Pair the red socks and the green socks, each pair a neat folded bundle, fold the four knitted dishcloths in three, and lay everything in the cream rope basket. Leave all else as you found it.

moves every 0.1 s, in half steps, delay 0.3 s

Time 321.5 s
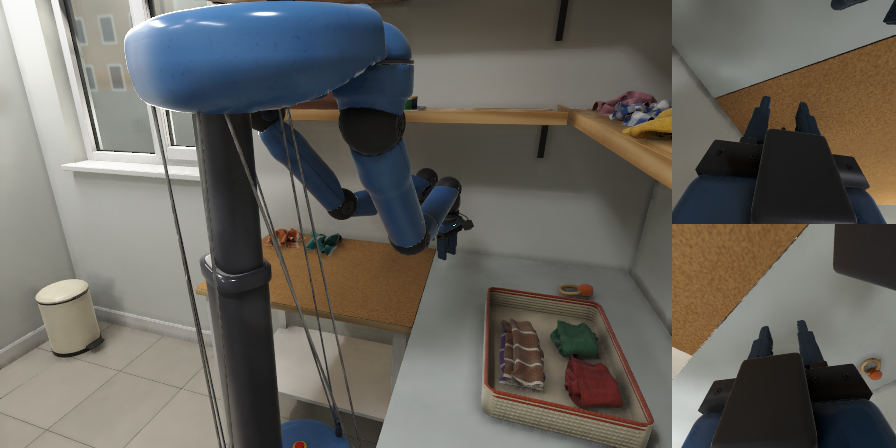C521 R586644555507599507576490564038e544596478 L575644586508599507425510435038e503596543

B494518576
B494517573
B494516569
B495515565
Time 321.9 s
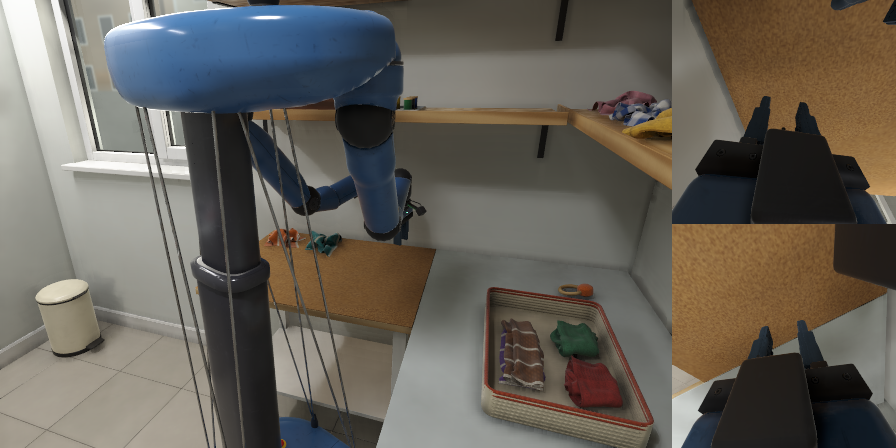C521 R552644586506599509558490581038e530596501 L534644613506599509443511419038e475596554

B496514559
B496513552
B496511545
B497509538
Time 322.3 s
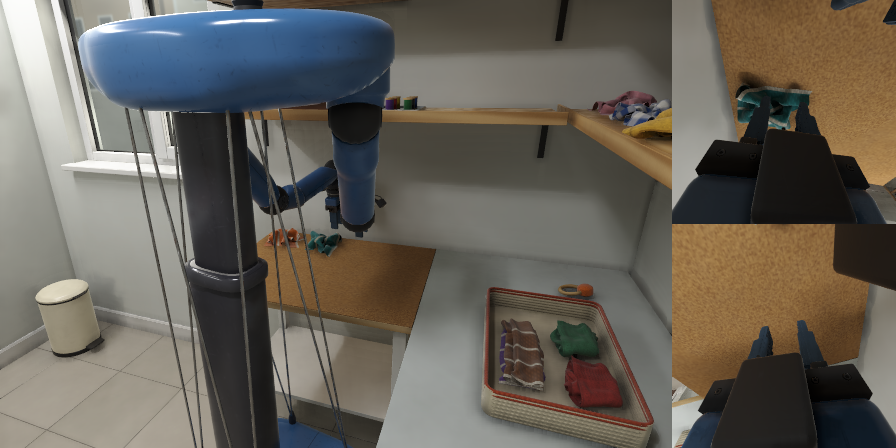C521 R519644604504599510540490591038e514596518 L496644628504599510461511409038e449596558

R501498499500498500500 B498507530
B499505522
R503500500500500500500 B499503514
hold
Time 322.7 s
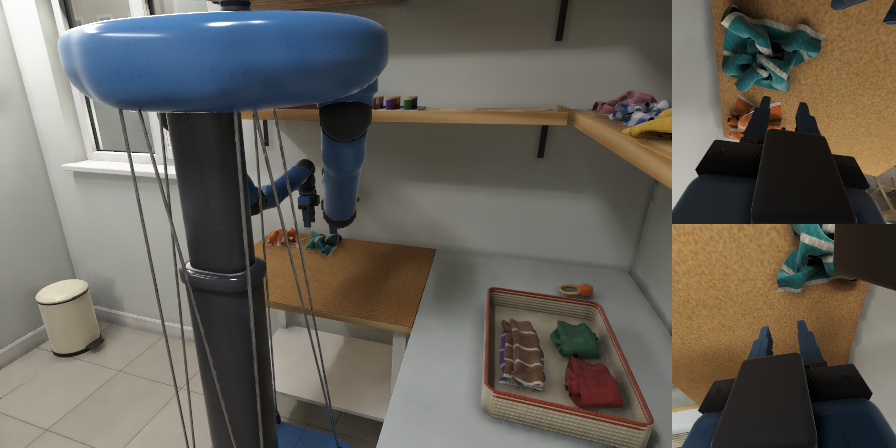C521 R496644613503599510527490596038e502596527 L470644633503599510473511404038e431596557

hold
hold
hold
hold
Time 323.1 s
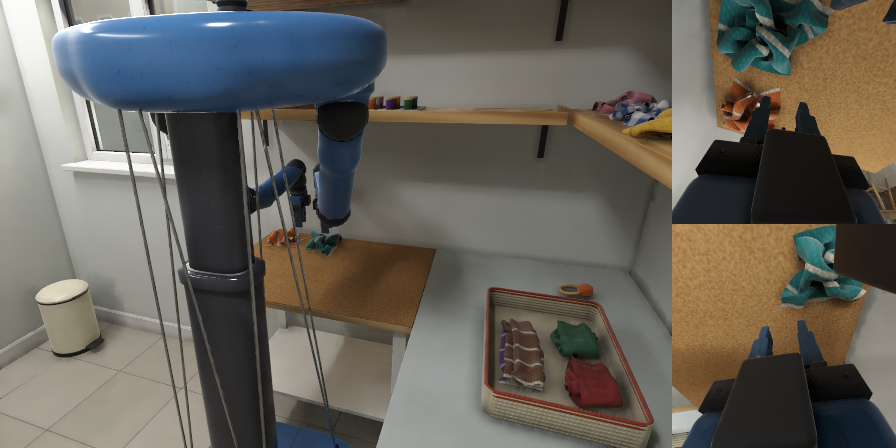C521 R490644614502599510524490597038e498596530 L463644633503599510477511403038e426596556

hold
hold
R500510500e500510500 L500510500e500510500
R501524499e500524500 L501524499e500524500
